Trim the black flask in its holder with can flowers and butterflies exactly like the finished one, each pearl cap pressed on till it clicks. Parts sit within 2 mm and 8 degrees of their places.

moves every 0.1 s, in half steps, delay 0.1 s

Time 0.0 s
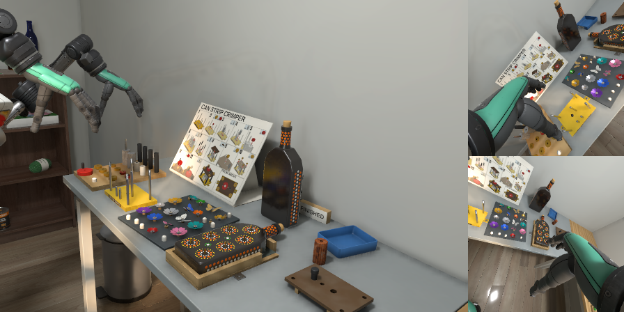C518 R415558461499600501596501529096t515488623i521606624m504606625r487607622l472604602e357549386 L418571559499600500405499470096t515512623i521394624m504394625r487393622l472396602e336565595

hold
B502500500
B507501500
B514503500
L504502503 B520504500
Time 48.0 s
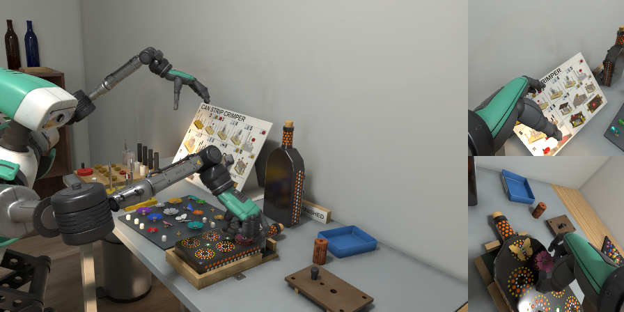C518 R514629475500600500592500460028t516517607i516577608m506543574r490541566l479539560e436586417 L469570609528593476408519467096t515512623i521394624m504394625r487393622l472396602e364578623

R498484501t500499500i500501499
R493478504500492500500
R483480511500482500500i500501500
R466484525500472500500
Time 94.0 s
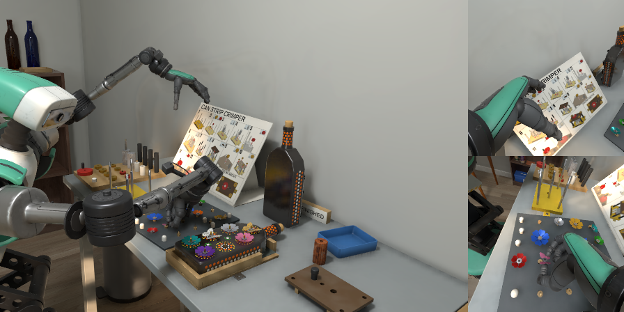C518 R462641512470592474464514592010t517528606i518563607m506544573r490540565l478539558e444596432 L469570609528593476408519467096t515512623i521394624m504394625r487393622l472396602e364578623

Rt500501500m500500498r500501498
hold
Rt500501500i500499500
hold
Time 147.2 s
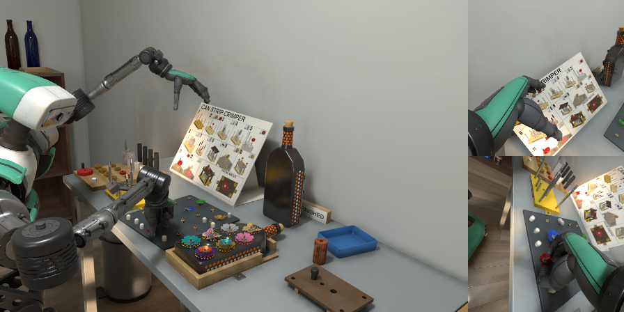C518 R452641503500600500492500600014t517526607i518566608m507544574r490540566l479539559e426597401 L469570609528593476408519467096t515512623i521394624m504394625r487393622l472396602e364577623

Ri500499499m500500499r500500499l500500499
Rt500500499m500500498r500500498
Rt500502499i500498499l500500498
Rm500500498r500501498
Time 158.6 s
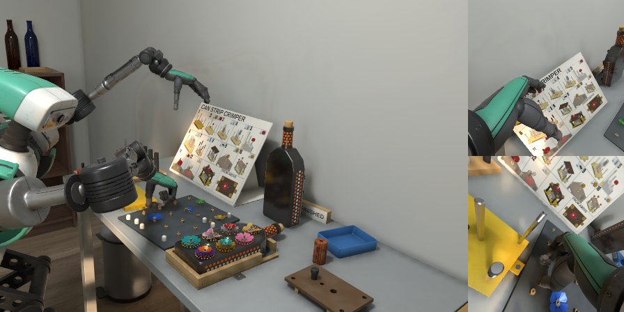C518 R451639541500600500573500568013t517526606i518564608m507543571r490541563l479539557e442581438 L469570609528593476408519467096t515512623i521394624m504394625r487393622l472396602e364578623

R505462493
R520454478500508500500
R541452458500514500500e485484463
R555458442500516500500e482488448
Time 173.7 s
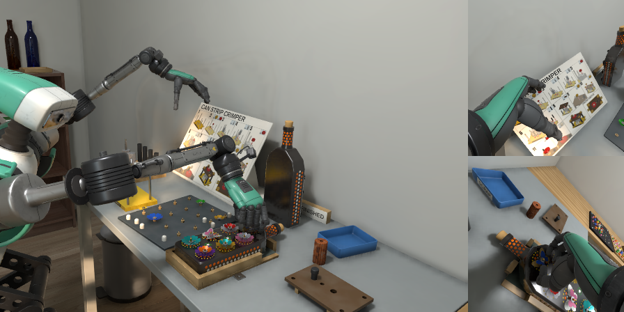C518 R517628487500600500569500428015t517526607i518567608m506543571r490541563l479540557e442578441 L469570609528593476408519467096t515512623i521394624m504394625r487393622l472396602e364578623

Rm500500502r500500502
Rl500499501
Rr500499501
Rr500499501
Rt500500499m500500501
hold
R500492500
R498486501t500498500i500503499
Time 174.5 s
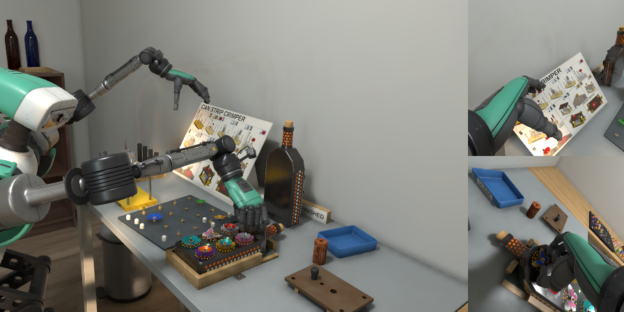C518 R517628486500600500569500428016t517525606i517568608m506543574r490540566l478539559e442578441 L469570609528593476408519467096t515512623i521394624m504394625r487393622l472396602e364578623

R494480510500492500500t499496500i499505499
R487480523500486500500i499504500
R477484542500480500500
R468490560500478500500e498488513
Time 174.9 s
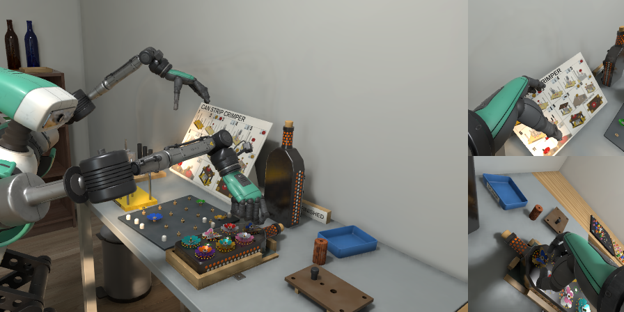C518 R516624490500600500574500433021t516522606i517573608m506543574r490540566l478539559e442577441 L469570609528593476408519467096t515512623i521394624m504394625r487393622l472396602e364578623

R460496575500476500500e498488522
R456500584502476499500e500488530
R456512584500478500500
R458510583502478499500
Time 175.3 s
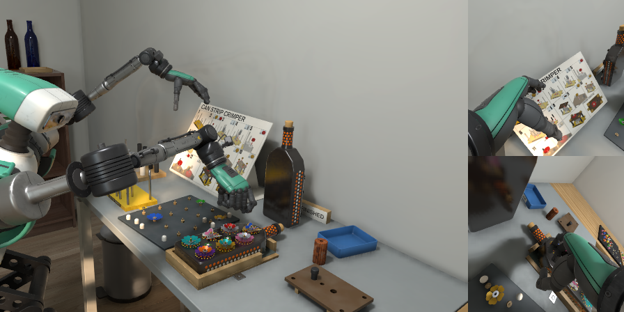C518 R507624506500600500585500447022t516521606i516573608m506543574r490540566l478539559e441575445 L469570609527593476408519467096t515512623i521394624m504394625r487393622l472396602e364578623

R456526580500476500500
R461534572500476500500
R472542553500480500500
R482544534501484502500e503510510
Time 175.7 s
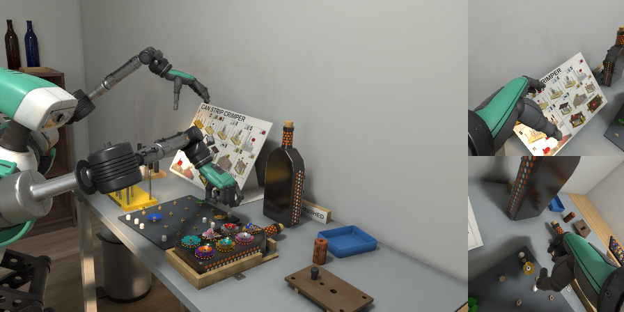C518 R500629521500600499592499460022t516521606i516573608m506543574r490540566l478539559e442576452 L469570609528593476408519467096t515512623i521394624m504394625r487393622l472396602e364578623

R492534515500490500500
R497522504502496499500
R500512500
hold
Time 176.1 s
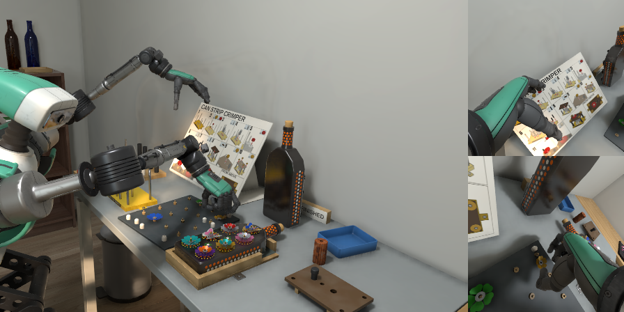C518 R497637525500600500595500467022t516521606i516573608m506543574r490540566l478539559e443579453 L469570609528593476408519467096t515512623i521394624m504394625r487393622l472396602e364578623

hold
R499500498
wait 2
R499506498
R500512496
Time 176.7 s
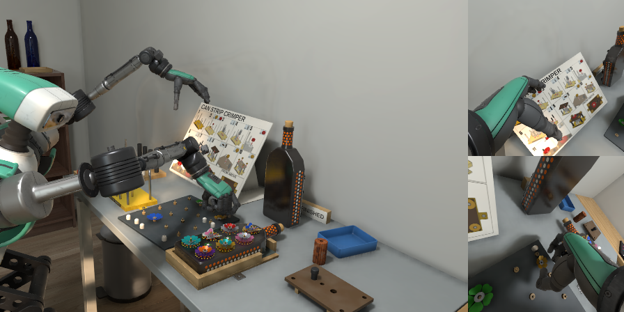C518 R497638525500600500595500467022t516521606i516573608m506543574r490540566l478539559e443579453 L469570609528593476408519467096t515512623i521394624m504394625r487393622l472396602e364578623

R500516496
R499514498
R500512500
R500506500
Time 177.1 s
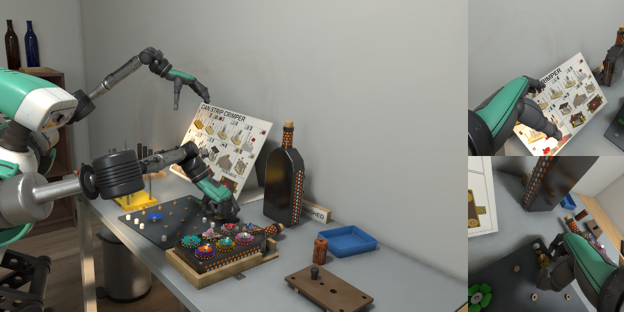C518 R497641525500600500594500467022t516521606i516573608m506543574r490540566l478539559e444580453 L469570609528593476408519467096t515512623i521394624m504394625r487393622l472396602e364578623

R500502500
Rt501502500i501497500
Rt501505500i501495500
Ri501495500
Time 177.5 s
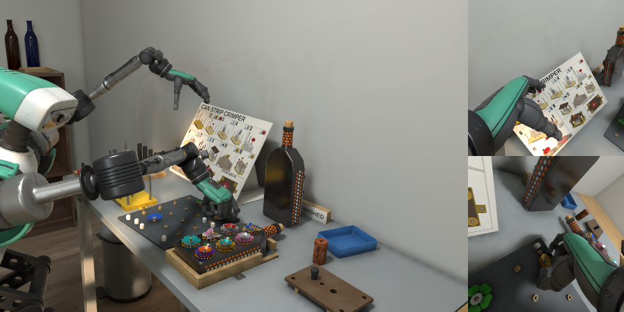C518 R497642525500600500594500467020t517522606i517571608m506543574r490540566l478539559e444581453 L469570609528593476408519467096t515512623i521394624m504394625r487393622l472396602e364578623

Ri500495500
Ri500495500
Rt500501500i500495500
Rt500499500i500499499m500500499
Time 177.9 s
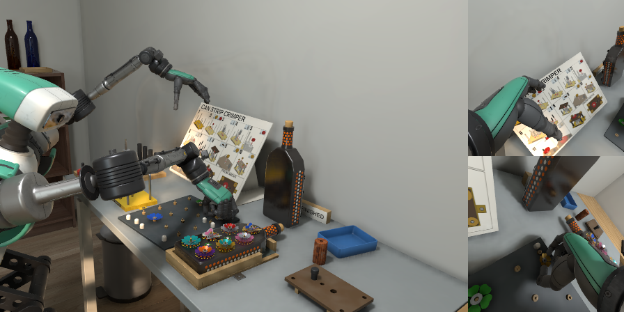C518 R497641525500600500594500467014t517526606i517565608m506543574r490540566l478539559e444581453 L469570609528593476408519467096t515512623i521394624m504394625r487393622l472396602e364578623

Rm500500498r500500498l501500499
Rm500500497l501500498
Rt500502500i500498500r500501498
Rm500500498r500501498
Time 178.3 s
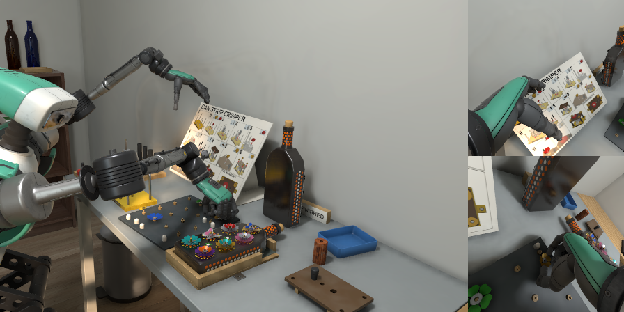C518 R497642525500600500594500467014t517525606i518565607m506543572r490540564l479539558e444581453 L469570609528593476408519467096t515512623i521394624m504394625r487393622l472396602e364578623

Rl500501499
hold
R500502500
hold
R500498500
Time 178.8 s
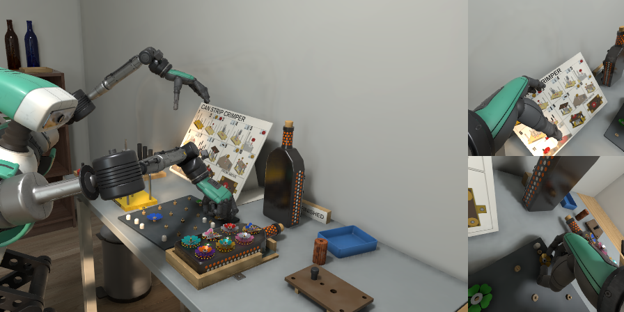C518 R497641525500600500594500467013t517527606i517565608m506543571r490541563l479540557e444581453 L469570609528593476408519467096t515512623i521394624m504394625r487393622l472396602e364578623

R500490500
R500476500
R499462498
R494448485
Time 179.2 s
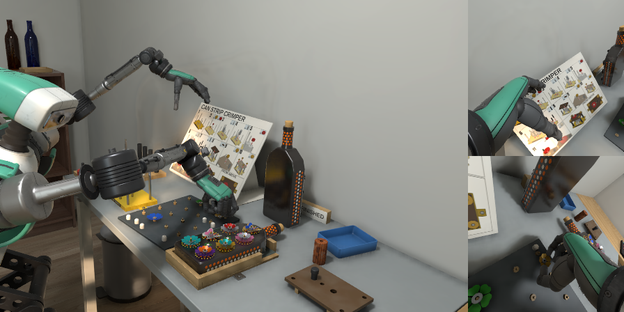C518 R497638525500600500595500467013t517527607i517565608m506543571r490541563l479540557e444580453 L469570609527593476408519467096t515512623i521394624m504394625r487393622l472396602e364578623

R488440464500498500500e487470462
R482442440500496500500e483468434
R478452419e481478417
R473466406498498501500e478490406
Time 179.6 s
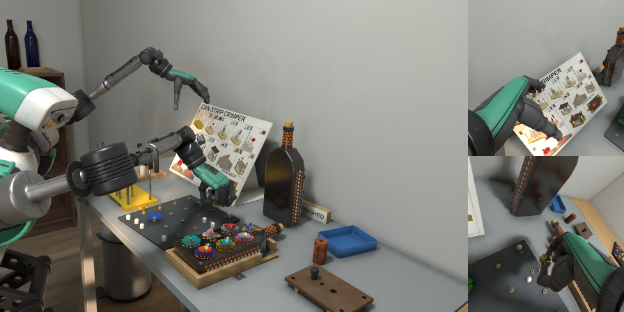C518 R495627515501600500595500469013t517527607i517565608m506543571r490541563l479540557e441575444 L469570609528593476408519467096t515512623i521394624m504394625r487393622l472396602e364578623

R471476402498496501500e471496402
R472482399
R472488399
R472494399500498500500
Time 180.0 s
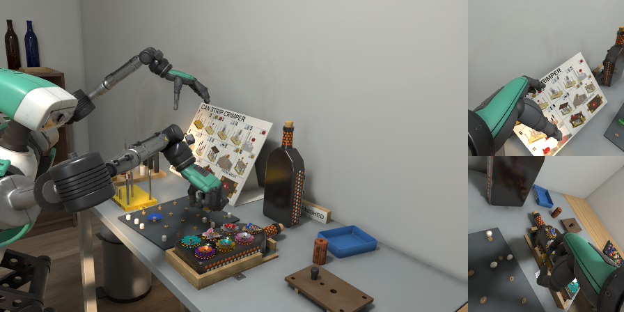C518 R489622495500600500596500471013t517527607i517565608m506543571r490541563l479540557e435574424 L469570609528593476408519467096t515512623i521394624m504394625r487393622l472396602e364578623

R472498399
R473502406499498503500e448530419
R475504418499496503500e449526434
R483510441e463530452
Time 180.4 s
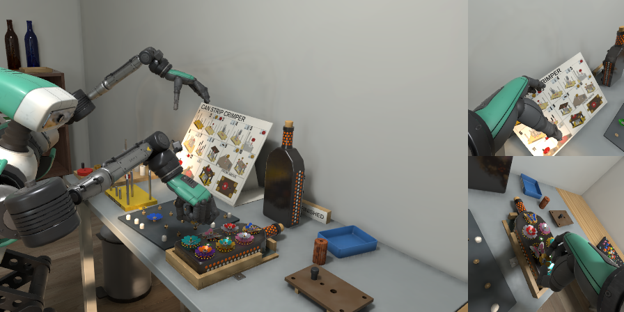C518 R483622474500600501596500472013t517527607i517565608m506543571r490541563l479540557e425580404 L469570609528593476408519467096t515512623i521394624m504394625r487393622l472396602e364578623

R491514466e479520473
R497516486498500501500
R498506496
hold
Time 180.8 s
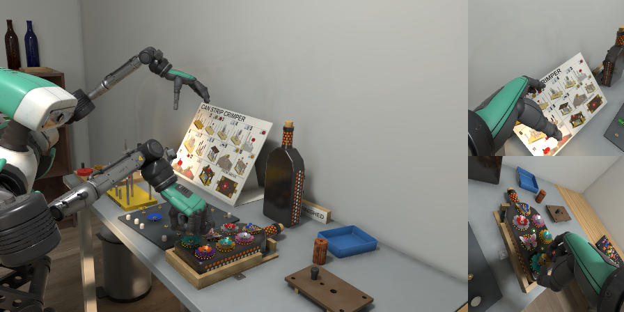C518 R481624468500600500596500474013t517527607i517565608m506543571r490541563l479540557e419584397 L469570609528593476408519467096t515512623i521394624m504394625r487393622l472396602e364578623

R500500500
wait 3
R499500503
R497504504500498500500
R497506504
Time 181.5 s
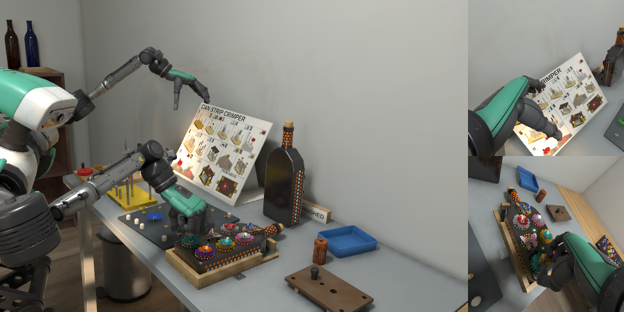C518 R481625468500600500596500474013t517527607i517565608m506543571r490541563l479540557e419584397 L469570609528593476408519467096t515512623i521394624m504394625r487393622l472396602e364578623

R498506501
R500506500
R500506500
hold
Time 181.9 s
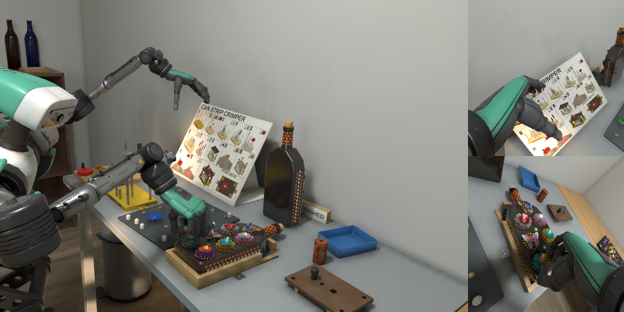C518 R481626469500600500597500474013t517527607i517565608m506543571r490541563l479540557e419585397 L469570609528593476408519467096t515512623i521394624m504394625r487393622l472396602e364578623

hold
hold
R499504498
R499508498
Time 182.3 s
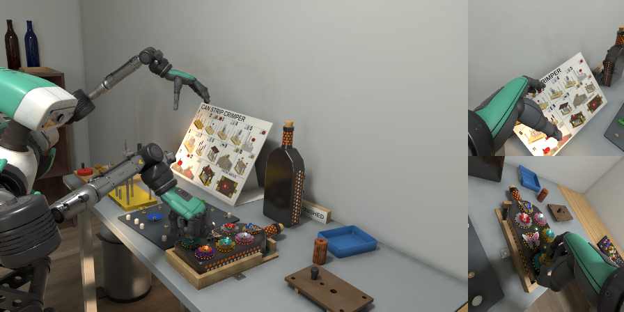C518 R481627469500600500597500474013t517527607i517565608m506543571r490541563l479540557e419585397 L469570609528593476408519467096t515512623i521394624m504394625r487393622l472396602e364578623

R500506500i500499500
Rt500499500i500501500
Rt500498500i500502500
Rt500497500i500503500
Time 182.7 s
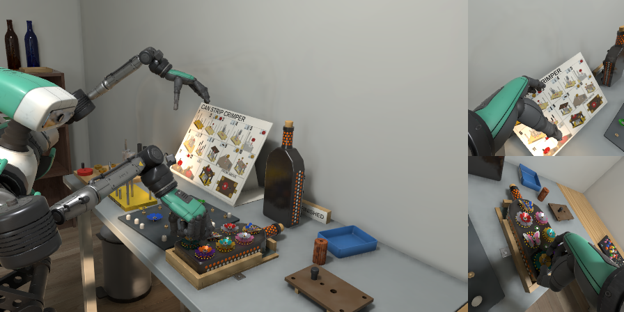C518 R481628469500600500597500474013t517526607i517565608m506543571r490541563l479540557e419585397 L469570609528593476408519467096t515512623i521394624m504394625r487393622l472396602e364578623

Rt499496500i499506500m500500501r500500501l500500501
Rm500500503r500500502l500500502
Rt500499500
Rr500500502
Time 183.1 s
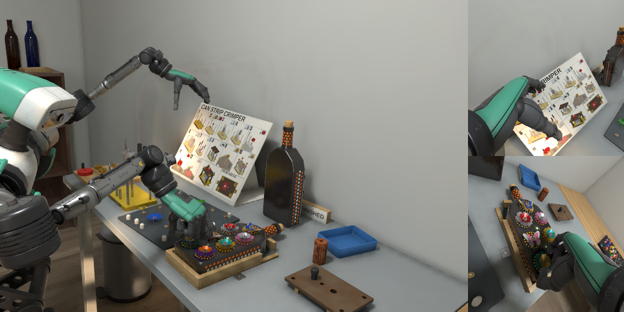C518 R481628469500600500597500474020t516522607i517571608m506543573r490541564l479540558e419585397 L469570609528593476408519467096t515512623i521394624m504394625r487393622l472396602e364578623

Rl500499501
Rm500500501r500499501
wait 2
R500492500
R496486502t500503500i500497500
R488482511t501505500i501494500
R476484524500498500500
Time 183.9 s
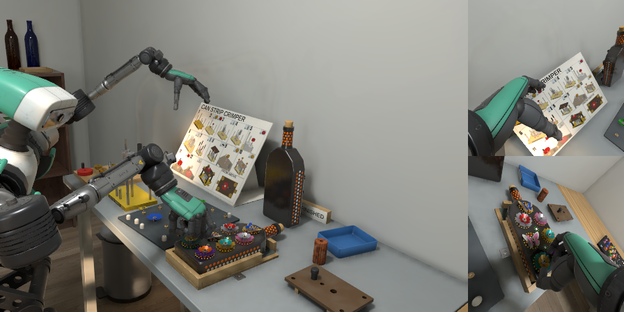C518 R481626469500600500597500474019t517523607i517571608m506543574r491540566l478539559e420585397 L469570609528593476408519467096t515512623i521394624m504394625r487393622l472396602e364578623

R459488542t500503500i500496500
R444492557
R436496567500498500500t500501500e524468537
R432498572t500501499i501496498m500500499e525458548
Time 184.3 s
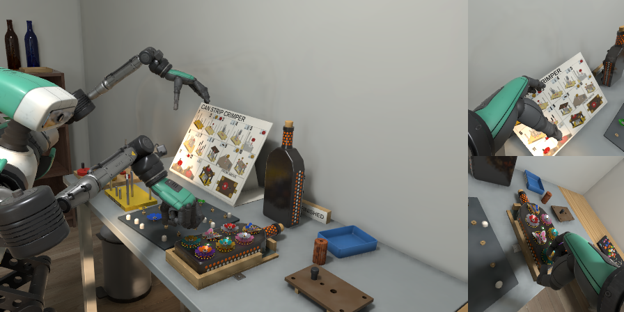C518 R473624477500600500597500475012t517528607i517565608m506543574r491540566l478539559e422582401 L469570609528593476408519467096t515512623i521394624m504394625r487393622l472396602e364578623

R430502573t500499500i500500499m500501500
R430502573t500501500i500501500
R430506573501498502500m500500501
R430508573t500501500e527464576
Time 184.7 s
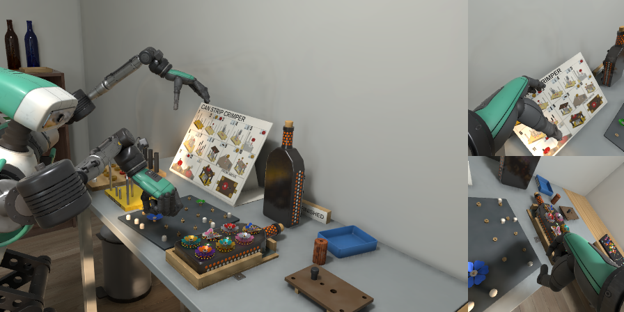C518 R460624490501600500597499476011t517528606i518564607m506544574r491540566l478539559e428573412 L469570609528593476408519467096t515512623i521394624m504394625r487393622l472396602e364578623

R430512573e523464583
R430514573500498500500e520468589
R432522572e518476594
R436526567501498502500
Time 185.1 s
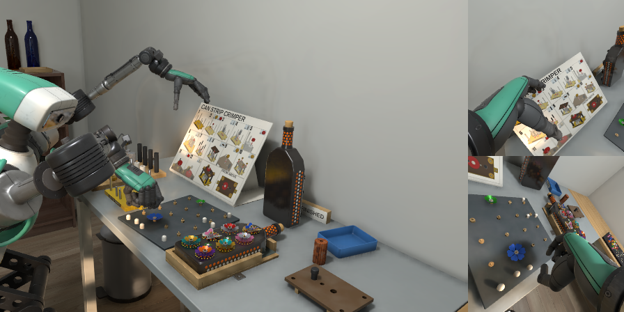C518 R443627507501600499597499477010t517529606i518565608m506543575r491540566l478539559e434566430 L469570609527593476408519467096t515512623i521394624m504394625r487393622l472396602e364578623

R447534555
R460538539
R480532522
R493524508
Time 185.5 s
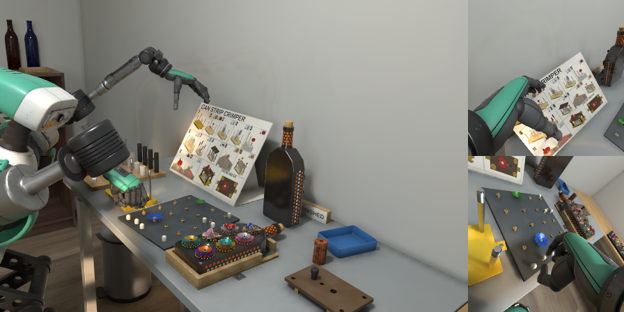C518 R432634519500600499597500477010t517529606i518565608m506543575r491540566l478539559e437565448 L469570609528593476408519467096t515512623i521394624m504394625r487393622l472396602e364578623

R498514501
R499506498
hold
hold
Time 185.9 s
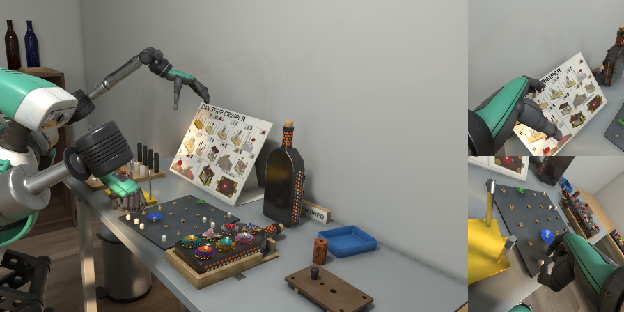C518 R431637520500600500597500477010t517529606i518565608m506543575r491540566l478539559e437566450 L469570609528593476408519467096t515512623i521394624m504394625r487393622l472396602e364578623

hold
R500508500
R500514500
R498516501
R498514501
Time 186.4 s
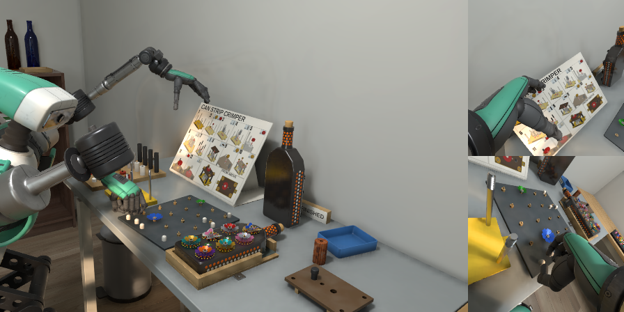C518 R431639520500600500597500477010t517529606i518565608m506543575r491540566l478539559e438567451 L469570609528593476408519467096t515512623i521394624m504394625r487393622l472396602e364578623

R500512500
R500508500
hold
hold
